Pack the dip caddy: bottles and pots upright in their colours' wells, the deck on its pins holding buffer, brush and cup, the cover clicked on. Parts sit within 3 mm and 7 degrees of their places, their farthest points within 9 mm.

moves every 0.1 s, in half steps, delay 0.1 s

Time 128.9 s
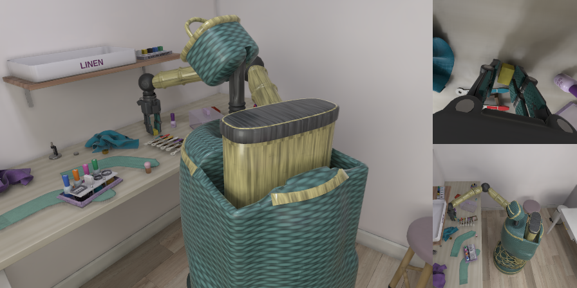C525 R416644610500600499577501563024e534569588

hold
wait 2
R506488492500496500500
R515474479500490500500
R532462460500482500500
R543458444500474500500
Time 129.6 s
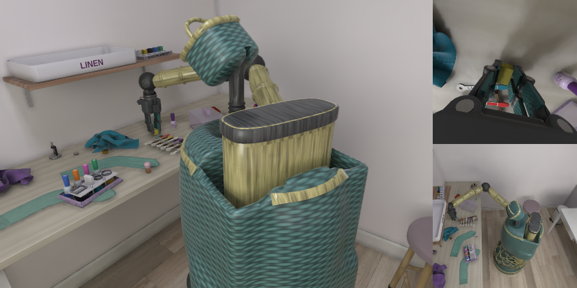C525 R418642608500600499575501566025e536567588

R546456431500468500500
R542454422500466498500
R524460417498464498500e528482495
R503468414498464498500e506490496
R485476413498464498500
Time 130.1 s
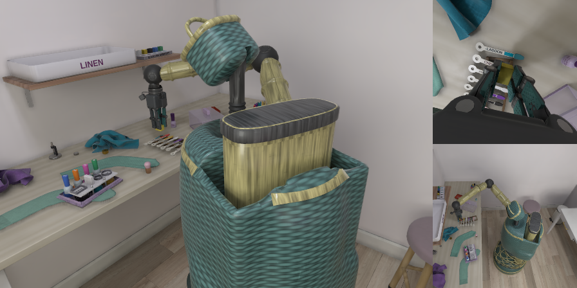C525 R428630589499600500552500585025e548560586

R473480407500464498500
R463482406500464500500
R459484408498464500500
R461486410498464500500
R461486408500464500500
